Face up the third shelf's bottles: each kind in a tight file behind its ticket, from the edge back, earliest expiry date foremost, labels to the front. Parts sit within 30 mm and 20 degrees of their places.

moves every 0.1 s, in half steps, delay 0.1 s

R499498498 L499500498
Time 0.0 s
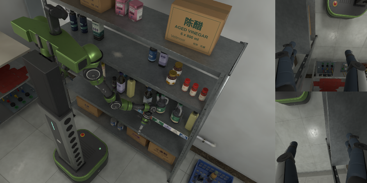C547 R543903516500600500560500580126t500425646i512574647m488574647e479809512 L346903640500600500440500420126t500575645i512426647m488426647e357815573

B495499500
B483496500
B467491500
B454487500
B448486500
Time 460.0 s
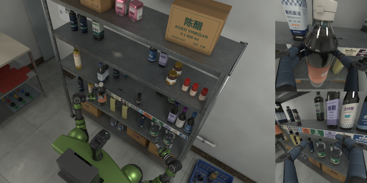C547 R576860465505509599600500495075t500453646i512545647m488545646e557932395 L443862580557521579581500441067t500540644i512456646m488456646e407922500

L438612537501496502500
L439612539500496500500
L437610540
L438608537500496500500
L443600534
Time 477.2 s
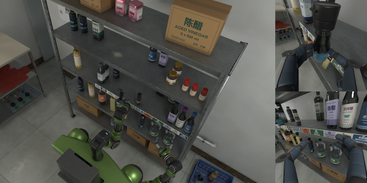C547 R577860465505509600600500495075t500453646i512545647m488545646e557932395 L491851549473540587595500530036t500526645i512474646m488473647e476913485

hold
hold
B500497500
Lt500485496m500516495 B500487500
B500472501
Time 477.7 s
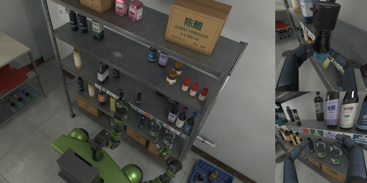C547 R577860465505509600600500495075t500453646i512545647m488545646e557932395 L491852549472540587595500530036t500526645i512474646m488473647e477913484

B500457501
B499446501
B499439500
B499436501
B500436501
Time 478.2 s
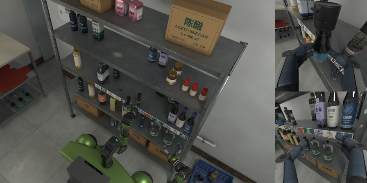C547 R595860452504509600600500495075t500453646i512545647m488545646e575932383 L509852536472540587595500530036t500527645i512474646m488474646e495913472

B500441501
B500449500
B500461500
B500474500
B500489501
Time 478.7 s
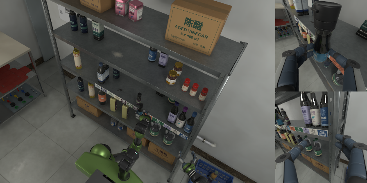C547 R619860437504509600600501496075t500453646i512545647m488545646e598932368 L533851520472540587595500531036t500527645i512474646m488474646e518913456

hold
hold
hold
hold
hold
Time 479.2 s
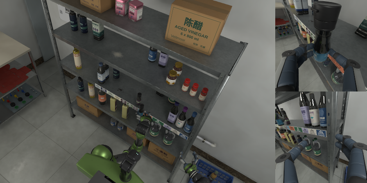C547 R619859436504509600600500496075t500453646i512545647m488545646e600932366 L533852520472540587595500531036t500527645i512474646m488474646e520913455

hold
hold
hold
L510498493
L526498485500502500500
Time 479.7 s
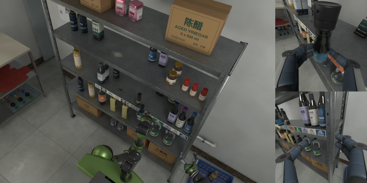C547 R620860436504509600600500496075t500453646i512545647m488545646e600932366 L534852519472540587595500531036t500527645i512474646m488474646e520913454

L552498473500504500500
L567500467500506500500
L568500476
L554500495500504500500
L527498526
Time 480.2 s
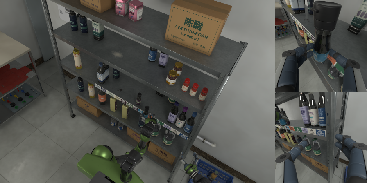C547 R620860436504509600600500496075t500453646i512545647m488545646e601932366 L545852515474540588596500529036t500527645i512474646m488474646e525913449

L501498552
L483498569
L478498575
L475498574
L475498571
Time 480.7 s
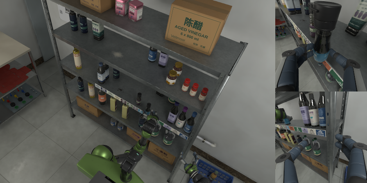C547 R620860436504509600600500496075t500453646i512545647m488545646e601932366 L547852525474541588596500528036t500527645i512474646m488474646e523911455

L476498569
L478498565
L480502557
L482508548
L487516538
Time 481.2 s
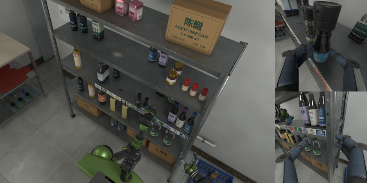C547 R620860436504509600600500496075t500453646i512545647m488545646e600932366 L542852539474541588596500528036t500527645i512474646m488474646e517909463

L489520527
L494520516
L494516509
L497510502
L497506499
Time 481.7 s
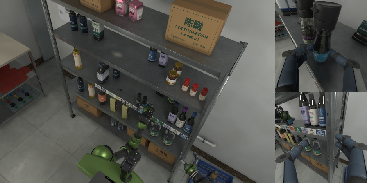C547 R620860436504509600600500496075t500453646i512545647m488545646e600932366 L541856545475541588596500528036t500527645i512474646m488474646e513911464

hold
Lt500488497i500511497m500511497
Lt500496499i500504499m500504499
Lt500501500i500499500m500499500
Lt500502500i500498500m500498500
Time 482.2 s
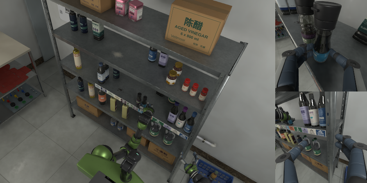C547 R620860436504509600600500496075t500453646i512545647m488545646e601932366 L541857546475540588596500528037t500527645i512474646m488474646e513912464

Lt500503500i500496500m500497500
Lt500504500i500496500m500496500
L497500499t500509500i500491500m500491500
hold
hold
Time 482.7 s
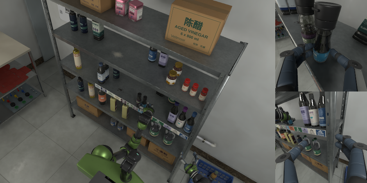C547 R620860436504509600600500496075t500453646i512545647m488545646e600932366 L541857545475540588596500528047t500533645i512469646m488469647e513912464

hold
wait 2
L501498490
L503498479
L510498460
L515498442
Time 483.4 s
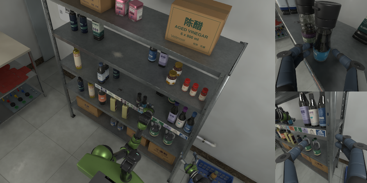C547 R620860436504509600600500496075t500453646i512545647m488545646e600932366 L541857544475540588596500528058t500538645i512463646m488463647e513912463

L517498428499500498500
L520498422
L521498419
L521498419
L521498419
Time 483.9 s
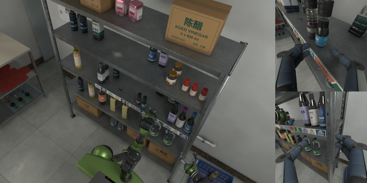C547 R620860436504509600600500496075t500453646i512545647m488545646e600932366 L546857528475541588596500527058t500538645i512463646m488463647e519915454

L519500420500500500500
L511508430500502500500
L500518445500506500500
L476538478503512501500
L452560508503516501500t500504500i500495500m500496500
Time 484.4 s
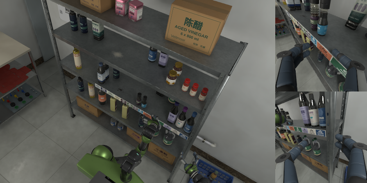C547 R620860436504509600600500496075t500453646i512545647m488545646e600932366 L549858514476541588597500526058t500538645i512463646m488463647e522917446

L431578534506520501500t500510500i500490500m500490500
L420588546506524501500
L414592552506526501500
L413592553504526499500
L413592553504526499500
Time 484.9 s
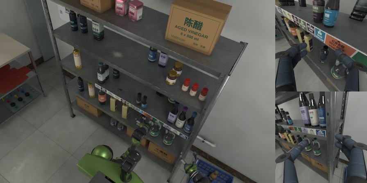C547 R620860436504509600600500496075t500453646i512545647m488545646e601932366 L536874520490537592599500511076t500548645i512454646m488454647e499932443

L414594555506526498500
L416594554506526498500
L416594554506526498500
L416592554506526498500
L416594554506526498500
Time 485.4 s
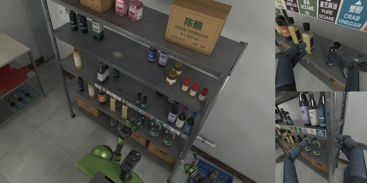C547 R620860436504509600600500496075t500453646i512545647m488545646e601932366 L517896533510533594599500490078t500548645i512453646m488453647e472942429

L416594554506526498500
L416594554506526498500
L416592554506526498500
L418590554506526498500
L427582556506522498500
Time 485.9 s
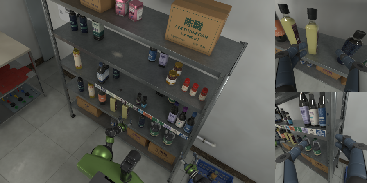C547 R620860436504509600600500496075t500453646i512545647m488545646e601932366 L501914544526530592596500473078t500548645i512453646m488453647e466943425

L441570556506520498500
L463548549503514498500
L482528538
L496512522
hold
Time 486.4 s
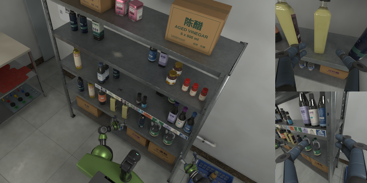C547 R620860436504509600600500496075t500453646i512545647m488545646e600932366 L490928555539526588592499460078t500548645i512453646m488453647e463942432

L499500503
hold
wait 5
L502498499
hold
hold
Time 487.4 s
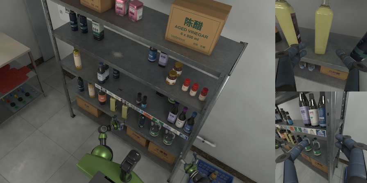C547 R620860436504509600600500496075t500453646i512545647m488545646e600932366 L490928557539526588592499460078t500548645i512453646m488453647e462942433

hold
L502498506
L507498514
L514498532
L520498544
L524500554
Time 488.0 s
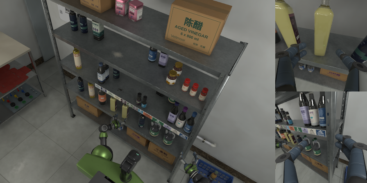C547 R620860436504509600600500496075t500453646i512545647m488545646e600932366 L492928560539526588592499460078t500548645i512453646m488453647e463941435

L525498556501498502500
L524498551
L522498548
L519498543
L517498539
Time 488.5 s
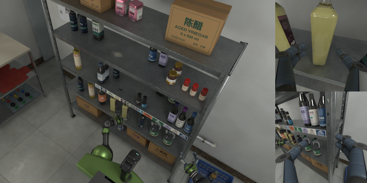C547 R620860436504509600600500496075t500453646i512545647m488545646e600932366 L497929571538526589592500461078t500548645i512453646m488453647e463938445

L514498536
L514498532
L509498525
L507498517
L504498509
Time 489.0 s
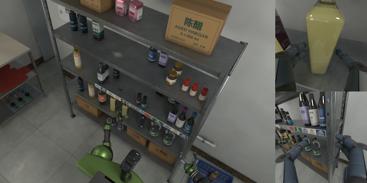C547 R620860436504509600600500496075t500453646i512545647m488545646e601932366 L500928579538526589592500461078t500548645i512453646m488453647e464935452

hold
hold
Lt500495500i500505500m500504500
Lt500494500m500505500
Li500505500m500505500
Lt500495500i500505500m500505500
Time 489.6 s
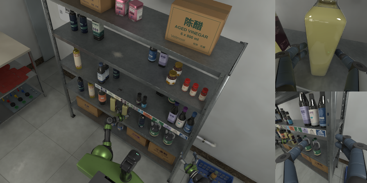C547 R620860436504509600600500496075t500453646i512545647m488545646e600932366 L500928580538526589592500461072t500545645i512456646m488456647e464934453

Lt500495500i500505500m500505500
Lt500495500i500505500m500505500
Lt500495500i500505500m500505500
Lt500495500i500505500m500505500
Lt500495500i500505500m500505500
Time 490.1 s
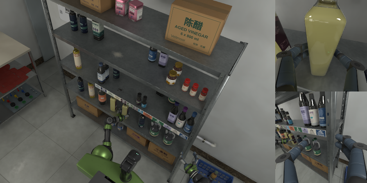C547 R620860436504509600600500496075t500453646i512545647m488545646e601932366 L500928580538526589592500461057t500537645i512463646m488463647e464934453

Lt500500501i500500501m500501500
Lt500485497i500511498m500511498
Lt500470491i500523495m500523495
Lt500459483i500532490m500532491
L499494498t500461483m500532490
L499488498t500461483i500534489m500533489
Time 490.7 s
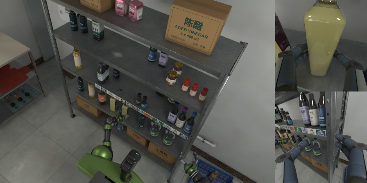C547 R620860436504509600600500496075t500453646i512545647m488545646e600932366 L501928580538526589592500461052t500534645i512465646m488465646e464934453

L499478498t500462484
L499470498
L499466498
L499470498
L498478497
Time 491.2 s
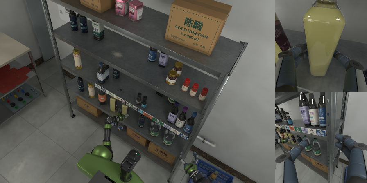C547 R620860436504509600600500496075t500453646i512545647m488545646e601932366 L500926580538527589592500461051t500533644i512465646m488465646e464934454

hold
hold
L501494497
hold
hold
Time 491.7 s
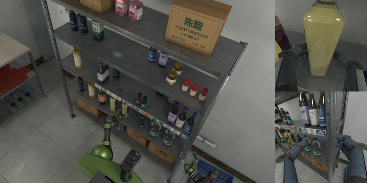C547 R620860436504509600600500496075t500453646i512545647m488545646e601932366 L500924580538526589592500461051t500533644i512465646m488465646e464934454

hold
hold
L501492497
hold
hold
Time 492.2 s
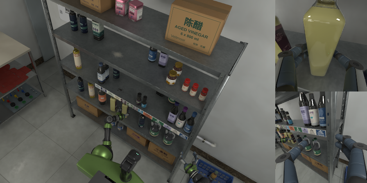C547 R620860436504509600600500496075t500453646i512545647m488545646e601932366 L500924580538526589592500461051t500533644i512465646m488465646e464934454

hold
R492492496500494500500t500498500i500503500m500503500 L497494488
R481484493502488499500 L492494477
R465470490503478501500i500502500m500502500 L483494456
R451460487504468499500 L475494440
